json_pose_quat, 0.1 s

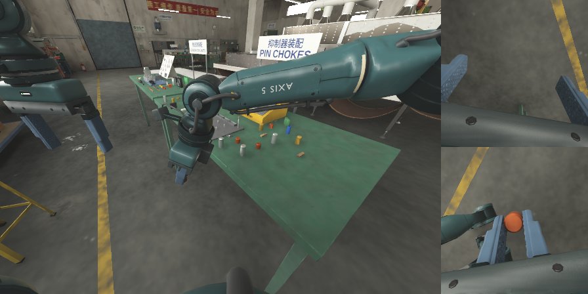R 370 129 960, 3 34 -94, 100 -9 0, 21. L 341 327 1060, 0 0 -100, 0 100 0, 110. Base. Head 6 34. Camera 118 9 1226, 82 8 -57, 10 -99 0
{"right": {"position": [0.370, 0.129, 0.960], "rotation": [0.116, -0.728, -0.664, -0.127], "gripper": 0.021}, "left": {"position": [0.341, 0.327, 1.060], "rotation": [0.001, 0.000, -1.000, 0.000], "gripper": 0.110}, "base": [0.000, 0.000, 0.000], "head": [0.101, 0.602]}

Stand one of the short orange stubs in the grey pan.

{"right": {"position": [0.370, 0.129, 0.961], "gripper": 0.000}, "left": {"position": [0.340, 0.327, 1.060]}, "base": [0.009, 0.020, -0.019], "head": [0.102, 0.602]}
